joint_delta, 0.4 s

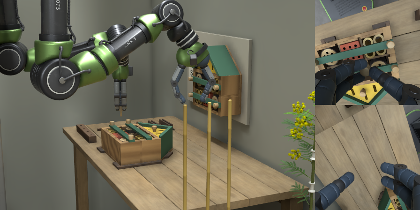R joints 5 -10 131 -16 -83 -158, 426 -280 261, 0 0 -100, -86 50 0, 40, tips 0 -29 145, 12 28 146, -12 28 147. L joints -27 -5 110 -36 -100 -102, 414 109 167, -4 -7 -100, 51 86 -8, 3, tips 0 10 144, 12 -9 146, -12 -10 147. Torso joints 828. Base. Camera -424 -1413 555, 53 82 -22, 84 -55 -1

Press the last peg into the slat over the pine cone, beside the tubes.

R500500500501500500499t500500500i500500500m500500500 L376600377503493556497t500489495i500509497m500511495 B500500500
